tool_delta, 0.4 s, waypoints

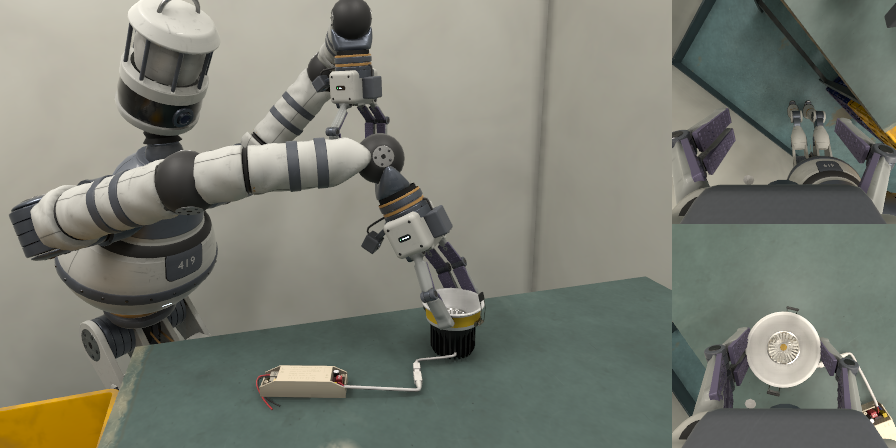R 145 346 669, 40 89 -21, -46 0 -89, 82. L 29 174 936, 0 100 0, -58 0 -82, 120. Camera 1220, -2 31 95, 100 6 0

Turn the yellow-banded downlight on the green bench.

R500499500500500500514 L500500500
